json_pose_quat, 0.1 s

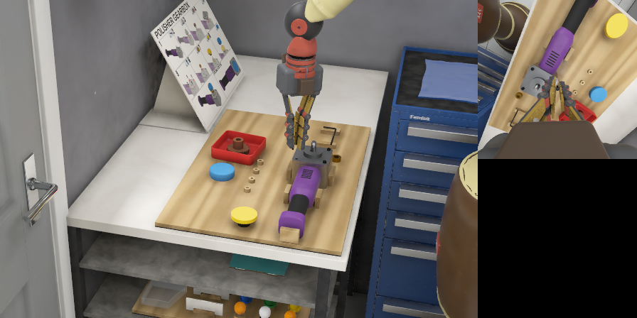R 544 -53 129, 1 0 -100, 87 49 1, 7. Base. Camera 385 1549 943, 15 -87 -48, -98 -19 2
{"arm": {"position": [0.544, -0.053, 0.129], "rotation": [0.002, 0.504, 0.864, 0.002], "gripper": 0.007}, "base": [0.000, 0.000, 0.000]}

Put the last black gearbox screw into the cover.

{"arm": {"position": [0.534, -0.051, 0.123], "rotation": [0.001, 0.438, 0.899, 0.002], "gripper": 0.000}}
